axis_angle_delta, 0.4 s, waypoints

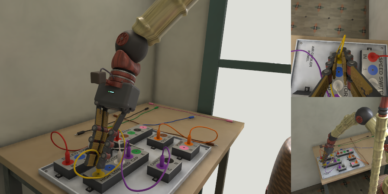R 465 479 71, -11 43 -90, 97 24 -1, 10. Camera 107 737 316, 65 -73 -22, -74 -67 6

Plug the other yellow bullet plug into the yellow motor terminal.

position: -0.1 0.3 -0.5; rotation: -0.93 -0.36 -0.01 1.4; gripper: 0.0
